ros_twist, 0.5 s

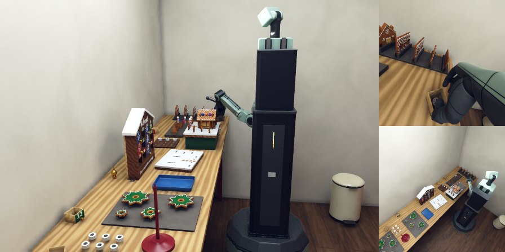R 468 401 919, 7 23 -97, 96 -27 0, 22, tips 23 27 128, 23 85 131, 8 52 89, -13 48 79. Base. Camera -2170 210 1611, 95 15 -28, 15 -99 -2

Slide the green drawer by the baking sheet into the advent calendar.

twist: {linear: {x: -0.001, y: 0.002, z: 0.011}, angular: {x: 0.00, y: 0.00, z: 0.00}}
gripper: {position: 0.029}
thumb: {thumb_x: 0.000, thumb_y: -0.012, thumb_z: 0.019}
index: {index_x: -0.006, index_y: 0.020, index_z: 0.024}
middle: {middle_x: 0.000, middle_y: 0.000, middle_z: 0.000}
ring: {ring_x: 0.000, ring_y: 0.000, ring_z: 0.000}
cmd_vel: {linear: {x: 0.000, y: 0.000}, angular: {z: 0.000}}
